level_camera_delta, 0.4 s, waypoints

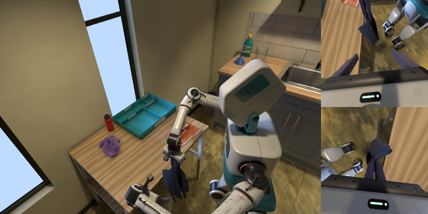R 14 1050 712, 0 100 0, -75 0 66, 6. L -90 992 521, 29 85 45, 85 -2 -52, 128. Base. Camera 1132, -4 62 79, 100 7 0

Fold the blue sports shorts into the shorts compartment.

R494501506500500500498 L500500500
